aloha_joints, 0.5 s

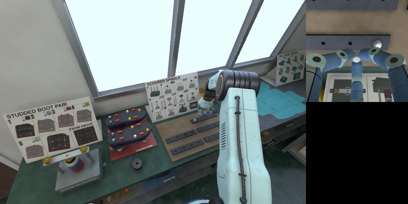R joints 35 54 71 4 50 -97, 505 -360 75, 0 0 -100, 50 86 0, 10, tips 0 -14 146, 11 6 146, -11 7 146. Torso joints 309. Base. Camera 47 181 767, 69 -26 -68, -35 -94 0
[0.607, 0.951, 1.242, 0.068, 0.871, -1.694, 0.07, 0.000, -0.014, 0.146, 0.011, 0.006, 0.146, -0.011, 0.007, 0.146, 0.309, 0.000, 0.000, 0.000]

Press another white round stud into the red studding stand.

[0.472, 0.773, 1.478, 0.058, 0.809, -1.556, 0.00, 0.000, -0.006, 0.141, -0.001, -0.001, 0.139, 0.000, 0.000, 0.139, 0.309, 0.000, 0.000, 0.000]
